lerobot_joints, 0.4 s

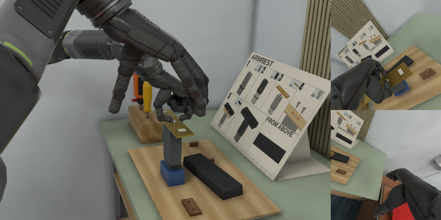R joints 116 22 -65 91 -111 105 -118, 556 -63 1060, 0 0 -100, 100 0 0, 96, tips 15 -12 123, 21 106 124, 4 106 125, -13 107 122, -28 104 102. L joints 110 52 -90 95 65 -75 59, 624 288 890, 0 0 -100, -98 -22 0, 8, tips 17 -30 107, 18 -62 108, 7 -44 68, -10 -41 60, -22 -40 54. Torso joints 155. Camera 527 -570 1236, 8 94 -34, 100 -8 0
{"right_j1.pos": 116.1, "right_j2.pos": 22.1, "right_j3.pos": -65.3, "right_j4.pos": 91.4, "right_j5.pos": -111.5, "right_j6.pos": 105.2, "right_j7.pos": -118.2, "right_grip.pos": 100, "right_thumb_x.pos": 14.9, "right_thumb_y.pos": -11.9, "right_thumb_z.pos": 123.1, "right_index_x.pos": 21.1, "right_index_y.pos": 105.6, "right_index_z.pos": 124.2, "right_middle_x.pos": 3.9, "right_middle_y.pos": 106.2, "right_middle_z.pos": 125.3, "right_ring_x.pos": -12.6, "right_ring_y.pos": 106.7, "right_ring_z.pos": 121.6, "right_little_x.pos": -28.2, "right_little_y.pos": 104.3, "right_little_z.pos": 102.2, "left_j1.pos": 110.4, "left_j2.pos": 52.3, "left_j3.pos": -90.2, "left_j4.pos": 95.3, "left_j5.pos": 64.5, "left_j6.pos": -75.3, "left_j7.pos": 58.5, "left_grip.pos": 9, "left_thumb_x.pos": 17.4, "left_thumb_y.pos": -29.6, "left_thumb_z.pos": 106.5, "left_index_x.pos": 18.1, "left_index_y.pos": -62.1, "left_index_z.pos": 107.7, "left_middle_x.pos": 6.6, "left_middle_y.pos": -43.6, "left_middle_z.pos": 67.6, "left_ring_x.pos": -9.9, "left_ring_y.pos": -41.2, "left_ring_z.pos": 59.6, "left_little_x.pos": -22.1, "left_little_y.pos": -40.1, "left_little_z.pos": 54.4, "t1.pos": 154.7}

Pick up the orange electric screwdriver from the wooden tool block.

{"right_j1.pos": 116.1, "right_j2.pos": 22.0, "right_j3.pos": -65.3, "right_j4.pos": 91.5, "right_j5.pos": -111.5, "right_j6.pos": 105.2, "right_j7.pos": -118.1, "right_grip.pos": 100, "right_thumb_x.pos": 14.9, "right_thumb_y.pos": -11.9, "right_thumb_z.pos": 123.1, "right_index_x.pos": 21.1, "right_index_y.pos": 105.6, "right_index_z.pos": 124.3, "right_middle_x.pos": 3.9, "right_middle_y.pos": 106.2, "right_middle_z.pos": 125.3, "right_ring_x.pos": -12.6, "right_ring_y.pos": 106.7, "right_ring_z.pos": 121.6, "right_little_x.pos": -28.2, "right_little_y.pos": 104.3, "right_little_z.pos": 102.2, "left_j1.pos": 112.5, "left_j2.pos": 54.1, "left_j3.pos": -88.3, "left_j4.pos": 94.4, "left_j5.pos": 67.1, "left_j6.pos": -77.4, "left_j7.pos": 54.6, "left_grip.pos": 8, "left_thumb_x.pos": 17.4, "left_thumb_y.pos": -30.8, "left_thumb_z.pos": 106.5, "left_index_x.pos": 18.1, "left_index_y.pos": -62.5, "left_index_z.pos": 107.7, "left_middle_x.pos": 6.6, "left_middle_y.pos": -43.5, "left_middle_z.pos": 73.6, "left_ring_x.pos": -9.9, "left_ring_y.pos": -40.3, "left_ring_z.pos": 64.8, "left_little_x.pos": -21.0, "left_little_y.pos": -39.3, "left_little_z.pos": 58.8, "t1.pos": 154.8}
